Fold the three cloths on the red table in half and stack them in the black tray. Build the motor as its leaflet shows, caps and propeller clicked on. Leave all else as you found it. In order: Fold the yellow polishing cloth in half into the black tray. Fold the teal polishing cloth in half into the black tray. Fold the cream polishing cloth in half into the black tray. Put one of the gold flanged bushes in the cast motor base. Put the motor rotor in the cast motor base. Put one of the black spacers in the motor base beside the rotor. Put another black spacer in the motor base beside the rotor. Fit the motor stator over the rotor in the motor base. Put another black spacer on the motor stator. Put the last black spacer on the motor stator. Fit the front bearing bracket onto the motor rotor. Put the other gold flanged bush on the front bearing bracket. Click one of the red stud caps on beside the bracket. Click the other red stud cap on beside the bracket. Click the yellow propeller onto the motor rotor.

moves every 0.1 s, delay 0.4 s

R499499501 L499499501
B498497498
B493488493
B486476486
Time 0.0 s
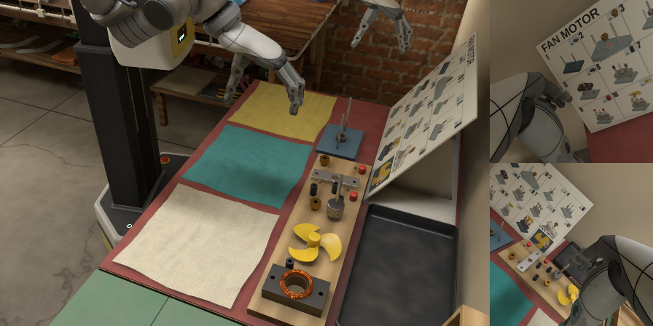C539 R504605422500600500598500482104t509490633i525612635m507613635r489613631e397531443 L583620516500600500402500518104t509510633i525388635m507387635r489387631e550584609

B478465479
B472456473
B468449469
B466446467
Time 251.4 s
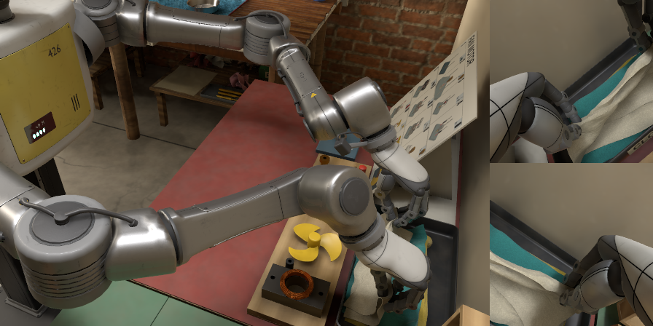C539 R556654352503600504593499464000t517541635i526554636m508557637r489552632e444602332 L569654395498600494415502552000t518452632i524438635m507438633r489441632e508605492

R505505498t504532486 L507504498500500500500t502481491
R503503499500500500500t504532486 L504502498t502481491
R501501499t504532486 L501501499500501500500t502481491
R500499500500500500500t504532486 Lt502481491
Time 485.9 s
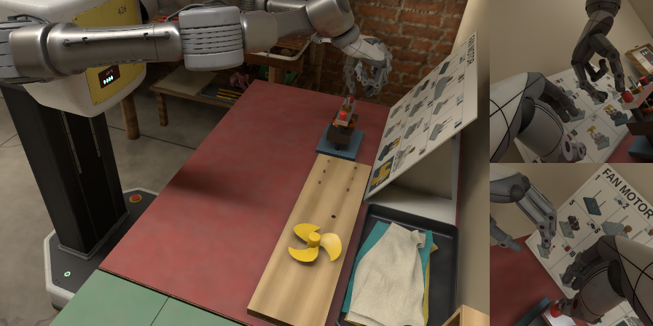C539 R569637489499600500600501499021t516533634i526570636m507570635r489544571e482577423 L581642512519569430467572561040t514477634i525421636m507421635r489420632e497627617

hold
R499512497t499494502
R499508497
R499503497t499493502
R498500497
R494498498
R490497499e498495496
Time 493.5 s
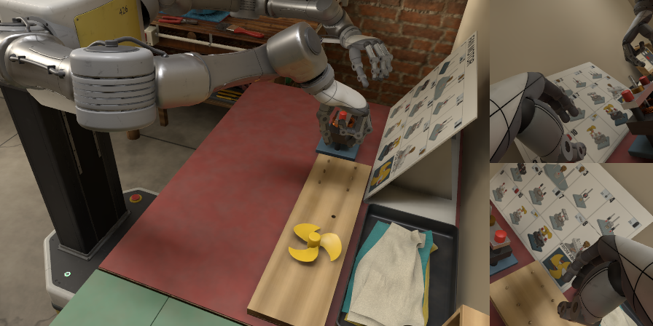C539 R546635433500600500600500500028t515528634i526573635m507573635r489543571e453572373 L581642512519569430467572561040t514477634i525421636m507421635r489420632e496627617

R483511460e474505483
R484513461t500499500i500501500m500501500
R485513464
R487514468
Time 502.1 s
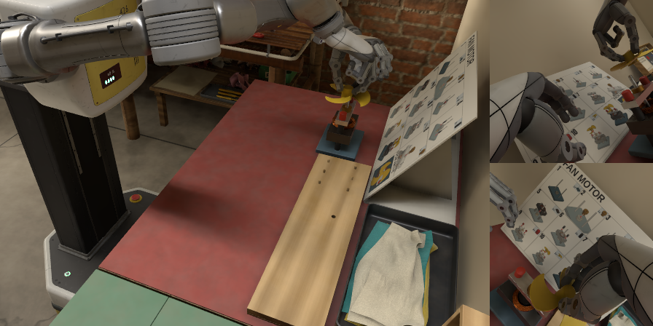C539 R556624471500600500599500489016t516533634i526565635m506566635r489546560e473564404 L581642512519569430467572561040t514477634i525421636m507421635r489420632e496627617

R501503503t497508498
Rt497508498
Rt497509498
R498498500t497509498
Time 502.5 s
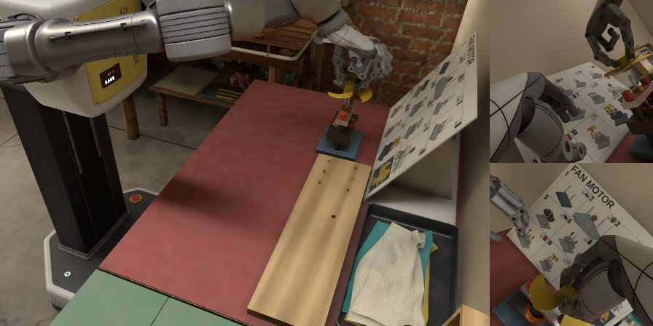C539 R559626478500600500599500488016t516533634i526565635m506566635r489546560e476566410 L581642512519569430467572561040t514477634i525421636m507421635r489420632e496627617

Rt497509498
Rt497509498
Rt497509498
R498499499t497509498
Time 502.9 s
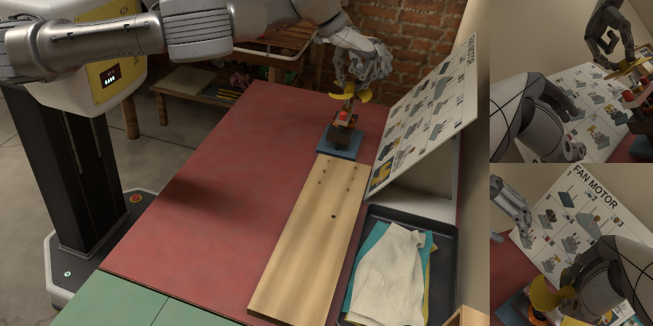C539 R559627479500600500599500488016t516533634i526565635m506565635r489546560e477567411 L581642512519569430467572561040t514477634i525421636m507421635r489420632e496627617

Rt497509497
Rt497509497
Rt497509497
Rt497508498
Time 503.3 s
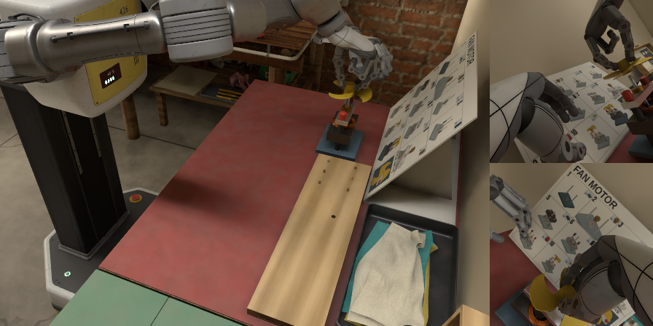C539 R559627479500600500599500488016t516533634i526565635m506566635r489546560e477567411 L581642512519569430467572561040t514477634i525421636m507421635r489420632e496627617

Rt497508498
R499500499t497509498
R499501499t497509498
R499502499t496509498
R499502499t496509498
R499502500t496509497
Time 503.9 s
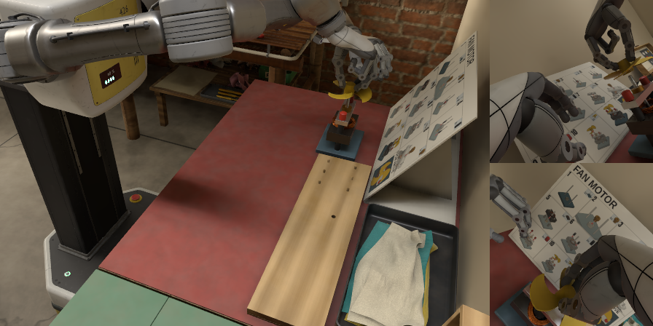C539 R559627479500600500599500488016t516533634i526565635m506565635r489546560e477567411 L581642512519569430467572561040t514477634i525421636m507421635r489420632e496627617

R499502500t496509497
R498502500t496509497
R498502499t496509498
R498502499t496509498m501496499
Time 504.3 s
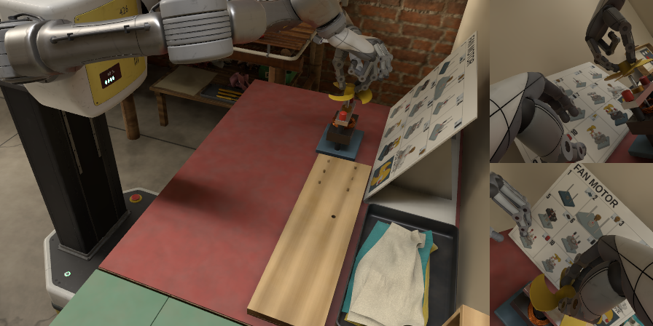C539 R559628478500600500599500488016t516533635i526565635m506565635r489546560e477567411 L581642512519569430467572561040t514477634i525421636m507421635r489420632e496627617

R499503499t496509498
R499503499t496509497
R499503499t496509497
R498501500t496509497
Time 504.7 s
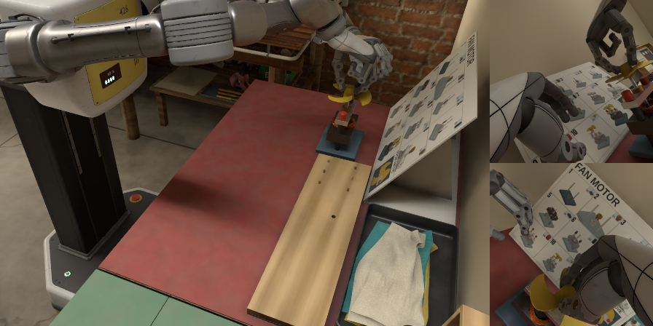C539 R559629479500600500599500488016t516533634i526565635m506566635r489546560e477568411 L581642512519569430467572561040t514477634i525421636m507421635r489420632e496627617

Rt496508498
Rt496509498
Rt496509498
R499499499t496509497m499496498
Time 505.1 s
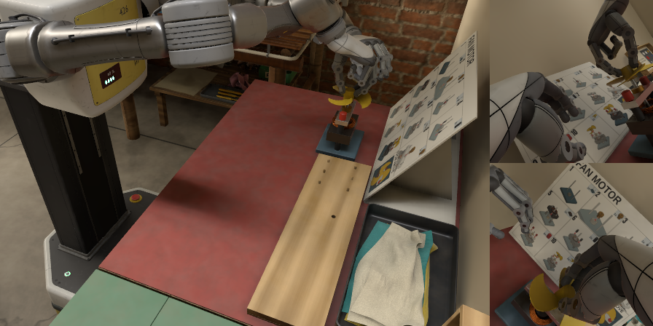C539 R560631478500600500599500488016t516533634i526565635m508566636r489546560e477569411 L581642512519569430467572561040t514477634i525421636m507421635r489420632e496627617

R499500499t496509497
R499501499t496509497
R499502499t496509497
R499503499t497510497m500495498
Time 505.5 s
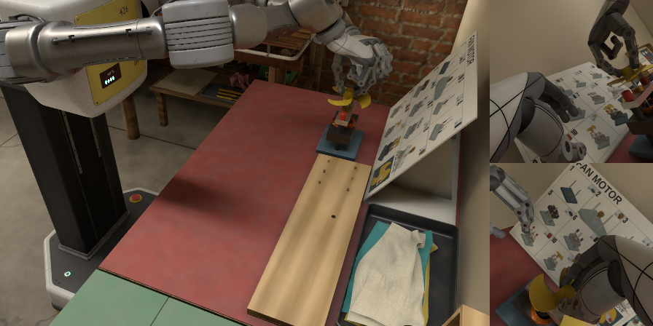C539 R559631478500600500599500488016t516533634i526565635m508566636r489546560e477569411 L581642512519569430467572561040t514477634i525421636m507421635r489420632e496627617

Rt497512497i499496499
Rt497513497m500494498
Rt497513497
R498503499t497512496i499495498
Rt497509497i499496499m500495498
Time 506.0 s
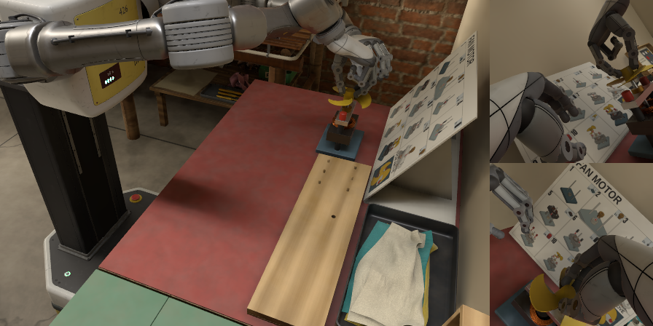C539 R560631478501600500599499488016t516533634i526565635m507565635r489546560e477570411 L581642512519569430467572561040t514477634i525421636m507421635r489420632e496627617

R498501499t499503499i500499499m500498499
R498499499t500499500i500501500m500501500
Ri500502500
R499498500t500499500m500502500
R498496500t500499500i500502500
R498495499t499497500i500504500m500504500e500496503
R499493499t499496500i500506500m500505500r500499504
